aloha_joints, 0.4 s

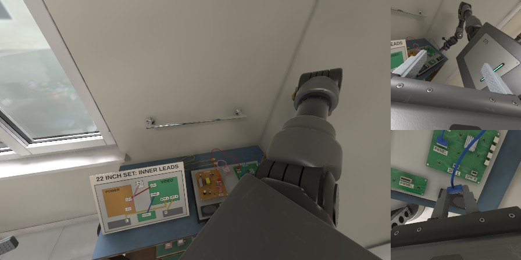R joints -28 108 -81 128 37 -29 81, 105 -596 154, 22 -19 -96, -6 -98 18, 27. L joints 40 52 -16 140 -43 37 -66, 309 128 535, -26 -96 -7, -90 22 38, 110. Torso joints 856. Base. Head -46 38. Camera 110 -62 785, 55 -57 -61, -72 -70 0
[0.705, 0.913, -0.274, 2.450, -0.755, 0.653, -1.156, 1.00, -0.493, 1.890, -1.419, 2.236, 0.646, -0.507, 1.414, 0.25, 0.856, 0.000, 0.000, 0.000, -0.798, 0.661]

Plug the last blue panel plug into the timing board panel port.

[0.698, 0.914, -0.276, 2.448, -0.757, 0.654, -1.166, 1.00, -0.510, 1.652, -1.519, 2.322, 1.186, -0.584, 1.117, 0.00, 0.858, 0.000, 0.000, 0.000, -0.798, 0.661]
